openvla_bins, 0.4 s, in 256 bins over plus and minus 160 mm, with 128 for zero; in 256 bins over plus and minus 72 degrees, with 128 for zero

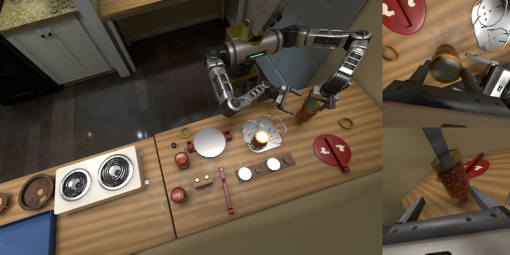R 596 -135 1025, 90 44 1, -43 89 -14, 110. L 638 -112 945, 7 43 90, -92 -32 22, 73. Base. Camera 1030, -9 -44 -89

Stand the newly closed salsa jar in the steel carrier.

66 133 78 181 140 138 236 72 153 98 128 129 128 140 128 128 128
